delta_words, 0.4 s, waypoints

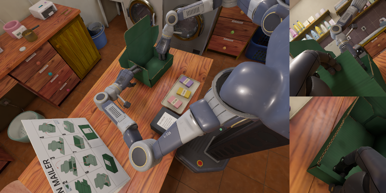R 71 686 684, 13 98 16, -62 21 -75, 7, tips 16 36 124, 23 56 125, 6 59 123, -10 43 55, -22 41 51. L -105 600 464, 38 71 59, -41 70 -59, 65, tips 15 -7 124, 24 -86 125, 6 -87 125, -10 -41 66, -22 -39 60. Base. Camera 1550, -9 87 49, 99 10 0

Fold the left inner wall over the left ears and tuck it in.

R right 1 down 3 away 1 tipaway 0 close 6t502511496i498492497m500501500r500500501l501500500 L right 32 down 15 away 44 tipnear 7 cw 6 tipleft 6 open 1t500500500i500499500m501500500l500500500 B500500500
